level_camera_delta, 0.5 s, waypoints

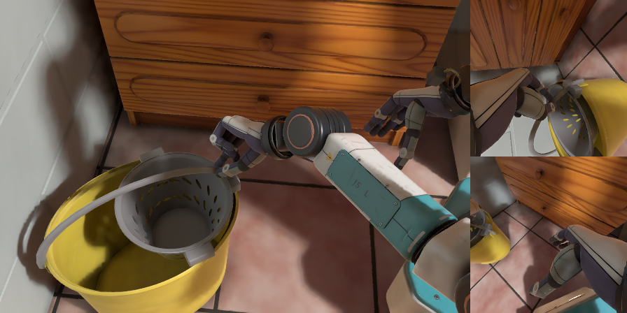R 250 676 530, -44 80 -40, -20 35 91, 93, tips 15 -10 122, 21 103 119, 4 105 123, -13 105 119, -28 101 98. L -29 699 497, -63 73 -25, 26 -11 -96, 0, tips 15 -42 122, 16 -60 121, 7 -33 74, -8 -29 68, -17 -31 60. Camera 1017, -1 80 60, 100 1 0

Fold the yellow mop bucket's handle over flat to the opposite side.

R500500501t500500500 L486508531458508500501t501495498i500503499m500500504r499500501l501500503
